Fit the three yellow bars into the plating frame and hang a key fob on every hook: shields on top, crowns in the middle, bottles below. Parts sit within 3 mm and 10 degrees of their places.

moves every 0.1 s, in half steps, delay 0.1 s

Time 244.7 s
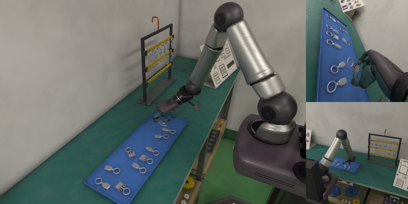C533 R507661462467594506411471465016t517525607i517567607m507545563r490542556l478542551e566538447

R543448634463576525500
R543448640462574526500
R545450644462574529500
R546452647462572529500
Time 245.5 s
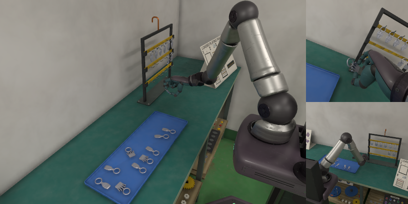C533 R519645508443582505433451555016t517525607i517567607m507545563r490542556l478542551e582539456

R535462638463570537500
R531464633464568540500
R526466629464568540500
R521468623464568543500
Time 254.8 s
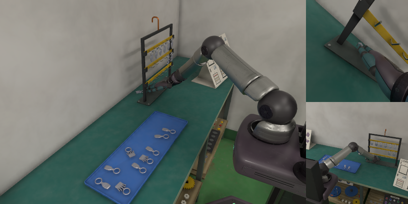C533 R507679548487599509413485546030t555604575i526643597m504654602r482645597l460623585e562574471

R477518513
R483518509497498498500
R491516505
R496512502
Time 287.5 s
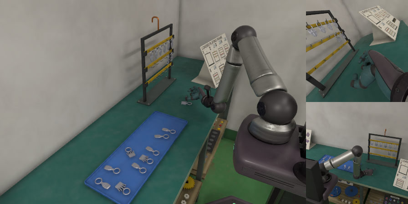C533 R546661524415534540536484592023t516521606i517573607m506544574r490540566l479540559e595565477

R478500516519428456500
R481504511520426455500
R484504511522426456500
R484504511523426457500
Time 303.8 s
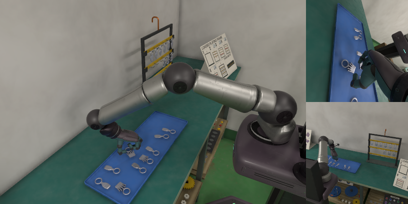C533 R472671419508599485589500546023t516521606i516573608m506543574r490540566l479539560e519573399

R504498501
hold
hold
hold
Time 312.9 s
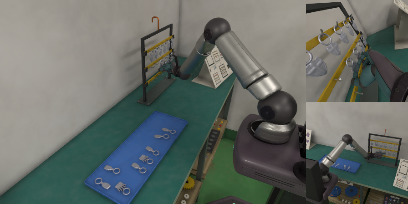C533 R510634560417533546548500587016t517526606i518568607m506545563r490542556l478542551e561553458

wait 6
R501500498
R501502498
hold
hold
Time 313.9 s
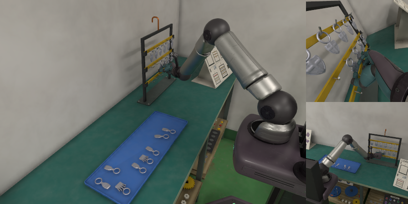C533 R510635560417533546548500587016t517526606i518568607m506545563r490542556l478542551e560554459

hold
hold
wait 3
Rt501506498i501494498
Rt499500500i500499500
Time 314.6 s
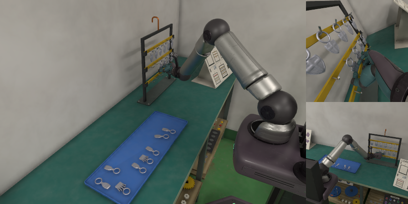C533 R510635560417533546548500587016t518526607i518567607m506545563r490542556l478542551e560554459

Rt500498500i500502500
Rt499496501i499504500
Rt500497500m500499502r500499501l500499501
Rm500499505r501497503
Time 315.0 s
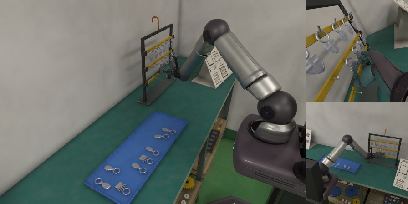C533 R510636560417533546548500587020t517523607i517570607m506545563r490542556l478542551e560554459

Rt500500499m500500506r500498506l501498505
Rm500500506l501499504
Rm500500505r500500503
Rm500499505r500500502l501499503
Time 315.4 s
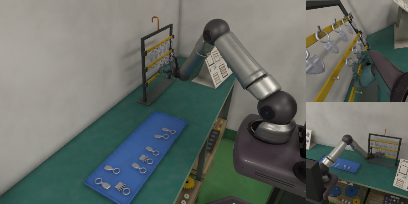C533 R510635560417533546548500587020t517522606i517571607m506544570r490540562l478540555e560554459

Rr500500502
Rr500500502
Rr500500502l500500502
R509498495r500500502
R517496488t499498500i499502500
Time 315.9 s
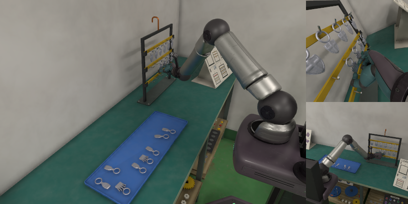C533 R510635560417533546548500587020t517522606i517571607m506543574r490540565l479539559e560554459

R526496477502492494500
R528500461507482488500i500501500
R527502440514466475500
R520506419520452468500
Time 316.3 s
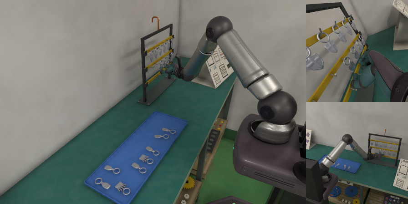C533 R514635556417536542544496590023t516521606i517573607m506544574r490540566l479539559e563552459

R510506402526442460500e524472488
R503510388529436456500e515472484
R495512380530432455500e509472479
R490512373529430456500e504472475
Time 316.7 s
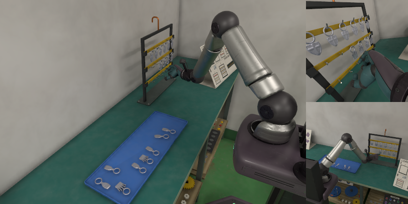C533 R515637540416550522511476597023t516520606i517573607m506544574r490540566l479539559e567547457

R485514367529430456500
R481516361530430458500
R476518355532428459500
R473520352533428460500
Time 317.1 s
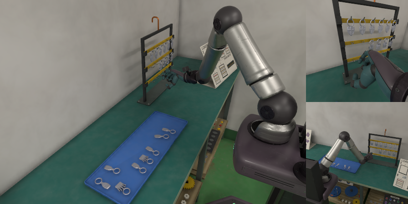C533 R513640521425566503472464589023t516520606i517573607m506544574r490540566l479539559e567542452

R469520347534428463500
R466524345534430463500
R463524342533430467500
R461526341533430470500
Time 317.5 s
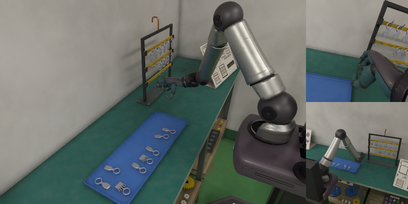C533 R508645493445583490429461559023t516520606i517573607m506544574r490540566l479539559e564538445

R460528343532430472500
R459530344532430475500
R458530346533430477500
R456532344533428480500
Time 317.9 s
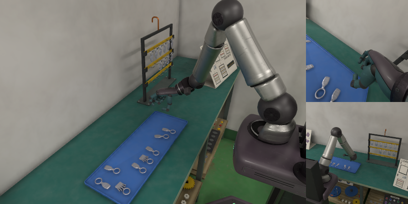C533 R502650467464593488408466519023t516520606i517573607m506544574r490540566l479539559e560534435

R456534347533426480500e459498438
R457538350532424482500
R456540357532422485500
R457542366531420486500
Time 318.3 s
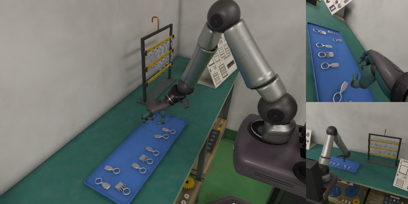C533 R496655445477597493405476480023t516520606i517573607m506544574r490540566l479539559e554533426

R460544378531420489500
R463544391530422490500
R470544408526430492500
R477542429522440494500
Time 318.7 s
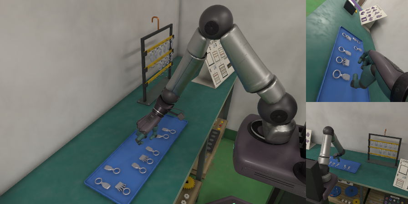C533 R488664423485599504427492433023t516520606i517573607m506544574r490540566l479539559e546536417

R485538451515456497500
R490534470508472499500
R497522485
hold
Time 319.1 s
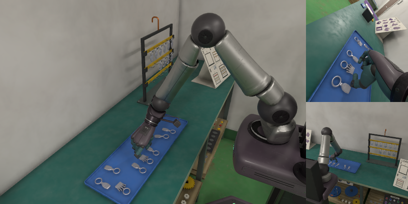C533 R486670415486599509445500416023t516520606i517573607m506544574r490540566l479539559e540541413

R501502498500498500500
R503500500
hold
hold
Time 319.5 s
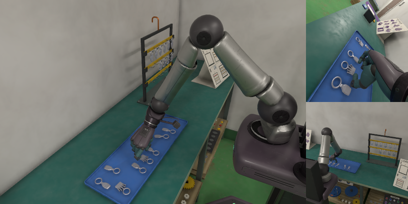C533 R485671414486599509447500415023t516520606i517573607m506544574r490540566l479539559e539542413

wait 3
R503498502
R505498504
hold
hold
R502500501
hold
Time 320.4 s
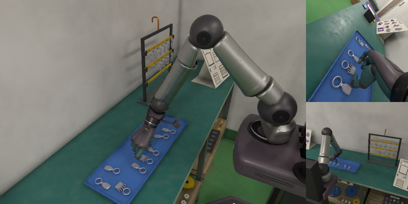C533 R486671415486599509446500416023t516520606i517573607m506544574r490540566l479539559e539542413

hold
R502512501
R502524501
R502534501
R503534500
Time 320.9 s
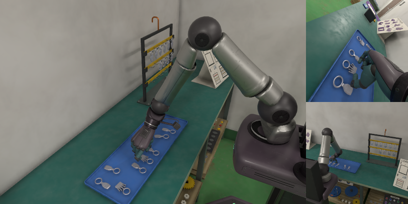C533 R486674415486599509446500416023t516520606i517573607m506544574r490540566l479539559e538543413

R504528501
R503520500
hold
hold
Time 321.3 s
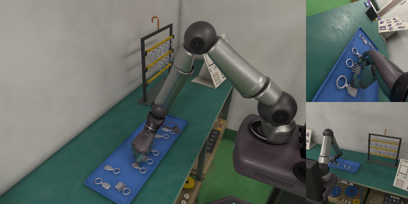C533 R486678415486599509446500416023t516520606i517573607m506544574r490540566l479539559e535547415

R502502501
Rt501505500i501496500
hold
R503504502i501496501
Rt500499500i500501501
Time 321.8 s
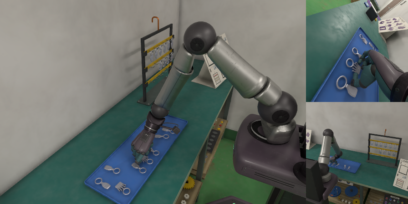C533 R486679415486599509447500415018t517524606i517570607m506544574r490540566l479539559e535547415

Rt500502499i500497499m500500499r500500499
Rt500507498i500493498m500500497r500500497l500500498
Rt501510497i502489497l501500497
Rm500500497r500500497
Rt501511497i502489497m500500497r500500497l501501497
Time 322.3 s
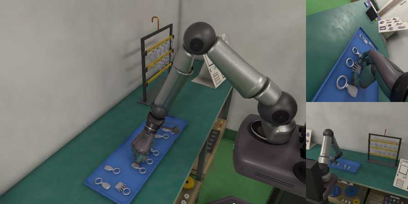C533 R486679415486599509447500415016t517525606i517568606m506544572r490540563l479539558e535547415

R504502501m500500497
Rm500500497r500500497l500500498
Rm500500497r500501497l500500498
hold
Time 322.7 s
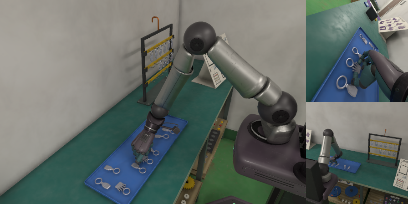C533 R486679415486599509446500416016t517525606i518568607m506544568r490540560l479540555e535547415

Rm500500497r500501498l500501498
hold
R505496504500502500500
R507482508497506500500t501511496m500501498r500501499l500501499
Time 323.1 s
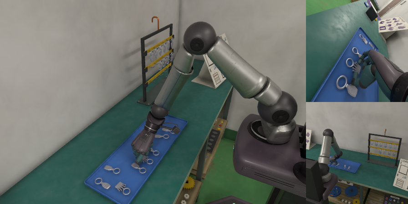C533 R486679415486599509446500416016t517525606i517568607m506544564r490541557l479540552e535547415

R510466520492516504500
R515448537484534508500
R520442559475550513500r499501499l500501499
R528438578469564517500
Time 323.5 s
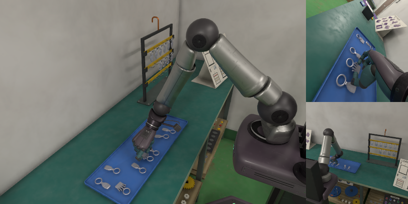C533 R487674417485599506440496420016t517525607i517568608m506545563r490542557l478541551e538544417

R532440593465570519500
R536442604464574520500
R539444613461574521500
R541446620462574523500
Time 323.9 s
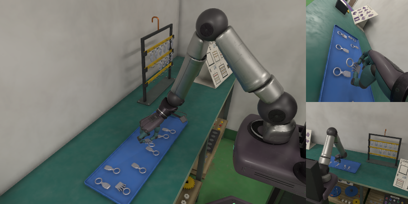C533 R491665431476597495416477450016t517525607i517568608m506545563r490542556l478542551e547539426

R543446627462574523500
R544448633462574523500
R545450638460574525500
R545450641460572525500e542502547
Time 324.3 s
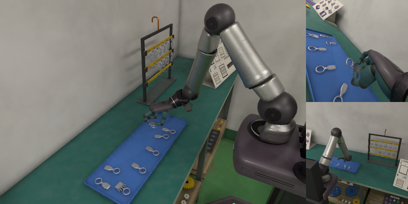C533 R497656451460591488409459495016t517525607i517568608m506545563r490542556l478542551e555538436

R545452644461572528500e540504543
R544452646462570529500
R543454647462570529500
R543456647461570531500
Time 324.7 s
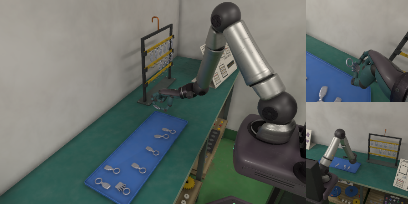C533 R503647474442581488423451541016t517525607i517568608m506545563r490542556l478542551e562538444

R540458645463570532500
R538460641463570535500
R534462635463570535500
R531464633465570536500
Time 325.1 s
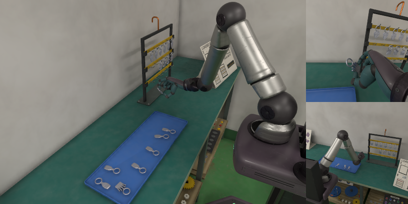C533 R509640499426568498455453576016t517526606i517568608m506545563r490542556l478542551e569539450

R526466626465570536500
R521470620463570537500
R514472612465570539500
R509474603465570539500
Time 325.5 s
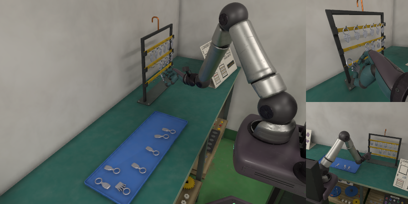C533 R513634521417553517498466594016t517526606i517568608m506545563r490542556l478542551e571539452

R501478590467564535500
R495484575473556532500
R487488559478544526500
R481492541484532518500i502488494r500501500
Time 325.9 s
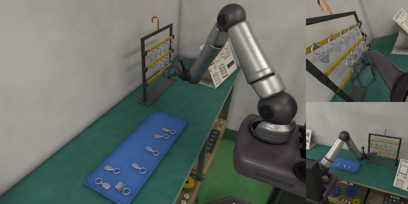C533 R514630538417540539538488592016t517526606i517568608m506545563r490542556l478542551e569540452

R482494524
R487496510
R495498504499504502500
hold
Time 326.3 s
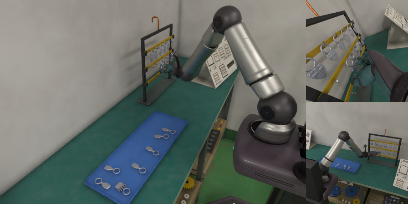C533 R511629544420537548550498586016t517526606i517568608m506545563r490543556l478542551e566542451

hold
hold
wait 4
R501498496
hold
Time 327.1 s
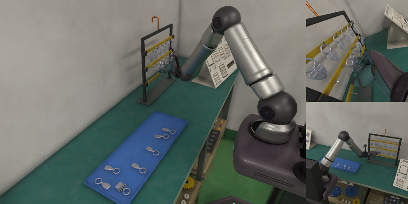C533 R511629544420537548551498586016t517526606i517568608m506545563r490543556l478542551e565542451

hold
hold
hold
R486500505503500502500
R474502510505502504500
